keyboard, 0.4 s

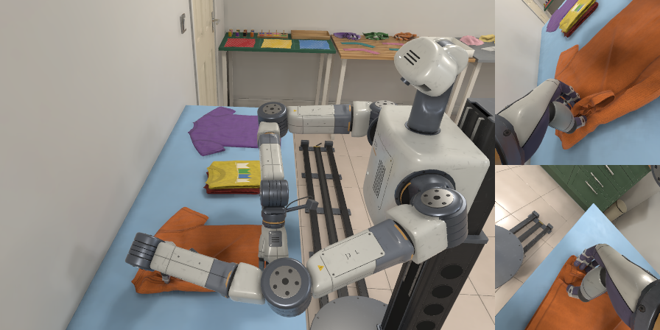R 88 780 676, 0 97 23, 2 23 -97, 43, tips 15 18 124, 21 76 125, 4 76 125, -13 76 122, -28 78 109. L -214 791 658, -4 100 0, -1 0 -100, 25, tips 15 -27 125, 21 -67 126, 4 -67 126, -13 -66 122, -28 -68 109. Base. Camera 816, 0 55 84, 100 -1 0

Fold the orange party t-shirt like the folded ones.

R> r14 w1 k2 L> r8 w2 z14 thumb 0 5 0 index 0 -5 0 middle 0 -5 0 ring 0 -6 0 little 0 -6 0
